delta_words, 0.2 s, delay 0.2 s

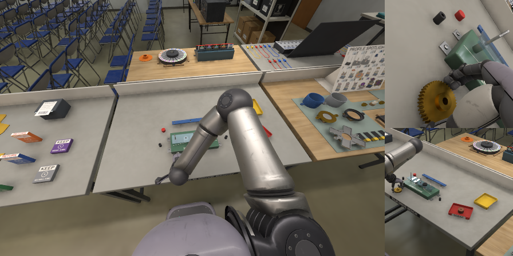R -73 637 217, 0 100 0, -14 0 99, 63, tips 13 1 105, 20 76 105, 5 77 105, -8 33 55. Base. Head -8 55. Camera 1451, 0 82 57, 100 0 0

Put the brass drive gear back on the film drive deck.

R right 0 close 12t500505500i500493500m500492500r500500500 E500499
